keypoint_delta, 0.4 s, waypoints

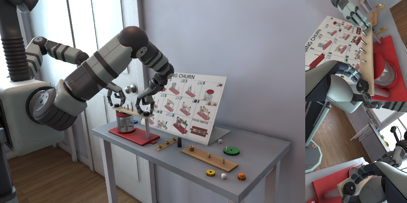R -53 327 996, 0 100 2, -90 0 43, 35, tips 12 16 104, 20 63 105, 5 63 105, -8 33 55. L -204 329 1156, -1 100 -1, -100 -1 10, 35, tips 13 -16 104, 20 -63 105, 5 -63 105, -8 -33 55. Base. Camera 469, -2 27 96, 100 7 0

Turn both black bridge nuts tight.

R500502500494500543502500453t500500500i500500500m500499500r500500499 L500501500518501457486500546t500500500i500500500m500500500r500500500 B500500500
